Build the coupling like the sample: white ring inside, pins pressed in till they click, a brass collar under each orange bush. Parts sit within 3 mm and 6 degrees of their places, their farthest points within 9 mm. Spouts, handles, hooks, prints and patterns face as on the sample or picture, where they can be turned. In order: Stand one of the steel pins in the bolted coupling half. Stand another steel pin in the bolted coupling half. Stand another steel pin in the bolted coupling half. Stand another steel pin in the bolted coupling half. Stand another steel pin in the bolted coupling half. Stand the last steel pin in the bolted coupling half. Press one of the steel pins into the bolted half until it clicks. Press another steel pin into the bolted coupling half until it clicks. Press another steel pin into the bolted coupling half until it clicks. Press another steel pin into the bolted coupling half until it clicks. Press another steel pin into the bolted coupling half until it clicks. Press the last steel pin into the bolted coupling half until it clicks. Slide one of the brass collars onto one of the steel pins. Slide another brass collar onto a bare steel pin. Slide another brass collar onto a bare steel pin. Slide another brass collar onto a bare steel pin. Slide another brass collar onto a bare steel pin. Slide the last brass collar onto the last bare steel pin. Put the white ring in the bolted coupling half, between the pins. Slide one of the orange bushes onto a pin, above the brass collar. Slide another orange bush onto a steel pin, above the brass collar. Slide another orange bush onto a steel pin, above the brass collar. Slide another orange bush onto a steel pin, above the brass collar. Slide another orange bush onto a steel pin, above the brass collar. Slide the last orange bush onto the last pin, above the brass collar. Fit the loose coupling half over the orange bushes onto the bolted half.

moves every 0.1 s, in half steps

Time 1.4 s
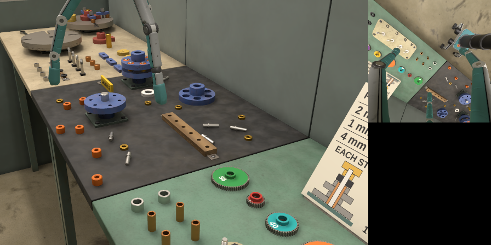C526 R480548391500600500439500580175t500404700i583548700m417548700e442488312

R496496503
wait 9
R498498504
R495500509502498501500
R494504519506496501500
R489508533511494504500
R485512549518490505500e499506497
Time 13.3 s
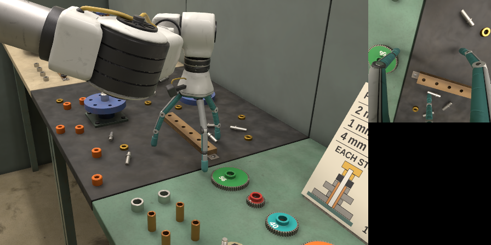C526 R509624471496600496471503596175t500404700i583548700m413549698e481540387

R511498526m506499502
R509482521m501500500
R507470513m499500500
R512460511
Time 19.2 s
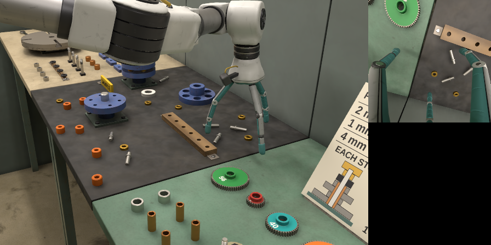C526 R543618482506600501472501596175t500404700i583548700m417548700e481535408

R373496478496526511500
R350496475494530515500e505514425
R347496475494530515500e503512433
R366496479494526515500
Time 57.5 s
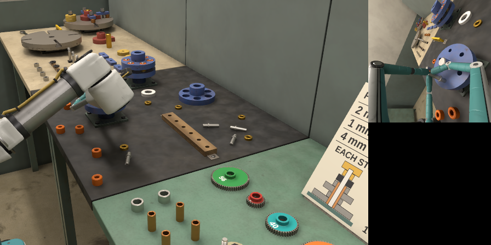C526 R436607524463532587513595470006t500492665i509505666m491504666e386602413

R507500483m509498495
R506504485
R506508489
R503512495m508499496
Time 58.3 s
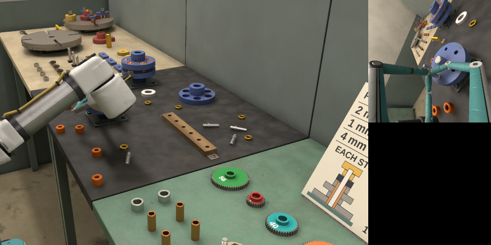C526 R438609521463532587513595470006t500491665i509504666m491503666e387602411

hold
R498502499t500501500i496500498m504500498
R498498499t500501500i500500501m500500501
R498494499t500499500i501501500m499501500
R497488501t500498500i501501500m499501500
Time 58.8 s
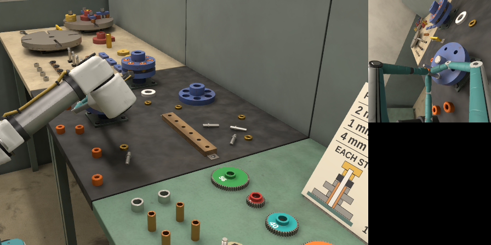C526 R438609521464533587513594470008t500490666i510504667m490503667e387602411

R497482501t500498499i502501499m498501499
R497472501t500497500i502502500m498501500
R500458496499498493500t500496501i504503500m496504500
R504448489499494481500t500496502m497504501e523494492
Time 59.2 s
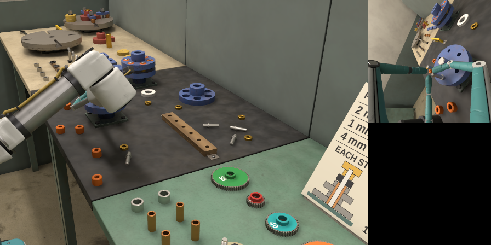C526 R438604520464533587514594470017t500486666i513507667m486506667e388601410

R513458475498486458500t500497502i502502501
R521478461496476436500t500498501m499502501
R528498449494464419500
R530508441493456412500t500499500
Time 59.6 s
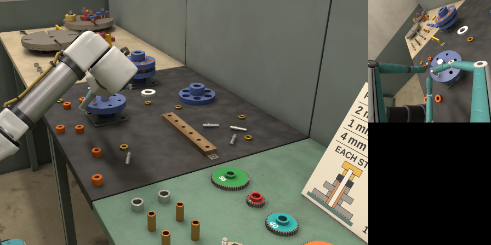C526 R442602514466547581548583472021t500483667i515508668m485508668e394599406

R533512440492450411500
R533514440491446413500
R533516440490442415500e555458453
R533516440488438418500e552458455
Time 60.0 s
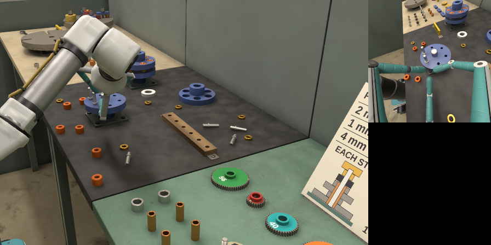C526 R448606503471566569586549489021t500483667i515508668m485509668e403593398

R533518440487432420500
R533518440484428425500
R532518442482424429500
R532518442482422433500
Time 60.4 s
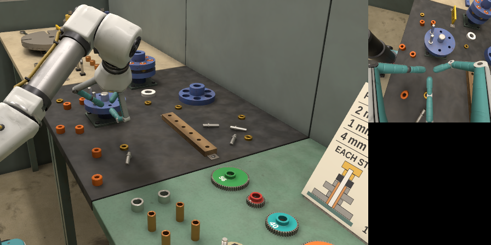C526 R454610493478582553597511523021t500483667i515508668m485509668e412586392

R532518442480420437500
R532518442479416443500e548446467
R532518442476414448500
R532518442474412452500
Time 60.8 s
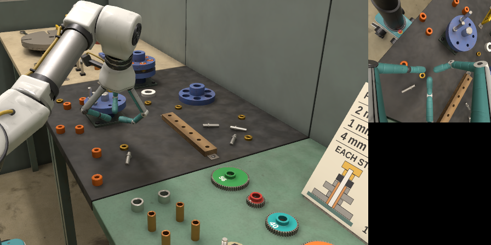C526 R460614482486593534576488564021t500483667i515508668m485509668e420577386

R533520443472410455500
R531520444469408460500
R530520446468408467500e554430477
R529520447469412474500e550434480
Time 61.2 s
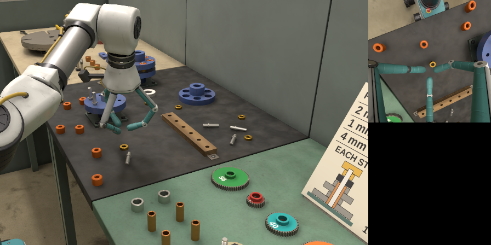C526 R466618472494599514533489594021t500483667i515508668m485509668e428568384

R525516454472426480500
R517512464478442486500
R510506478486464492500
hold
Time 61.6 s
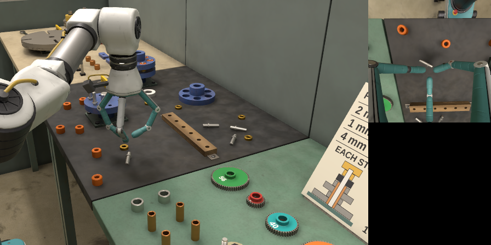C526 R469620466500600501502499600021t500483667i515508668m485509668e433562382

hold
R497498501498498499500
hold
hold
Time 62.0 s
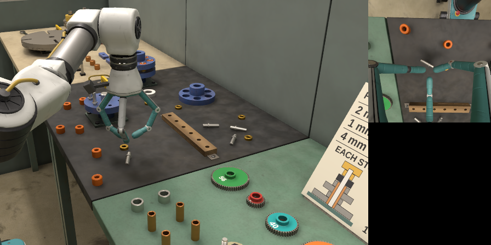C526 R470620465500600500501500600021t500483667i515508668m485509668e433562382

hold
R498516487
R498534474500498500500
R498554462
